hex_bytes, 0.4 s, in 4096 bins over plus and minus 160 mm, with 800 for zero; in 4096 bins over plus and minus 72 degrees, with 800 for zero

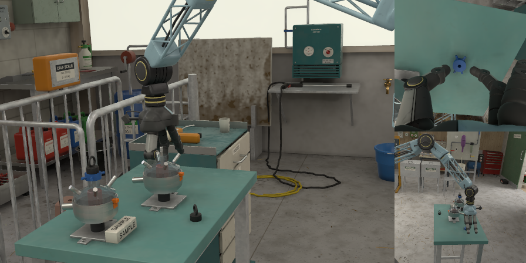R -128 416 1411, 0 100 0, 26 0 97, 44, tips 0 -35 175, 30 122 159, 0 33 178, -30 125 157. Camera 1302, -1 22 98, 100 4 0

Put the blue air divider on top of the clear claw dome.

7FE7FE8FE800800800BC88008228018008008008007CD802800800800
